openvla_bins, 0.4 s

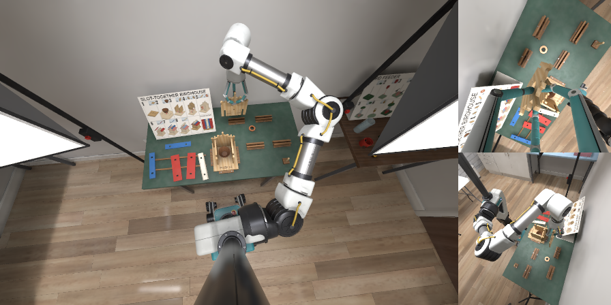R 28 -265 786, 0 35 94, 10 93 -35, 12, tips 0 -6 199, 12 9 200, -12 9 199. Base. Camera 995, 0 -36 -93

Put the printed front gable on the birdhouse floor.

109 196 99 128 128 128 22 128 128 128 128 128 128 128 128 128 128 128 128
